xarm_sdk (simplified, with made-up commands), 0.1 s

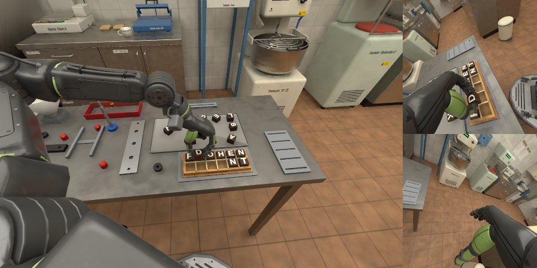R 391 -412 348, 0 0 -100, 100 0 0, 96, tips 15 -12 123, 21 106 124, 4 106 125, -13 107 122, -28 104 102. L 370 181 81, -19 1 -98, -65 75 13, 24, tips 15 -26 124, 24 -65 126, 7 -66 125, -10 -42 57, -22 -41 52. Base. Head 27 47. Camera 93 35 490, 61 31 -73, 45 -89 0
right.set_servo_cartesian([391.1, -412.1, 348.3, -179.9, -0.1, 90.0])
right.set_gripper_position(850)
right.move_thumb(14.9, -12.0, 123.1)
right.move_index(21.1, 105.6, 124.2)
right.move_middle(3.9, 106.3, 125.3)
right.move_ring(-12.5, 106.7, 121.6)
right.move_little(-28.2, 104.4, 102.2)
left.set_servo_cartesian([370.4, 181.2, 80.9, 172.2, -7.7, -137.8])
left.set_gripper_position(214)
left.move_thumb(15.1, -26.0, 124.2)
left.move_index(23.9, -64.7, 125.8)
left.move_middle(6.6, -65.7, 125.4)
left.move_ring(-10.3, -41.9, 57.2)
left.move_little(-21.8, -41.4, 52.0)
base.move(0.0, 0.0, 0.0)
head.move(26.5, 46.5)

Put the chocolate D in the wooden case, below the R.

right.set_servo_cartesian([391.3, -412.1, 348.3, -179.8, -0.2, 90.0])
left.set_servo_cartesian([365.1, 171.1, 69.0, 172.1, -8.2, -146.2])
left.set_gripper_position(86)
left.move_thumb(16.0, -33.7, 122.7)
left.move_index(23.2, -60.2, 124.8)
left.move_middle(5.7, -63.6, 124.6)
left.move_ring(-10.5, -42.1, 56.9)
left.move_little(-21.4, -41.4, 52.0)
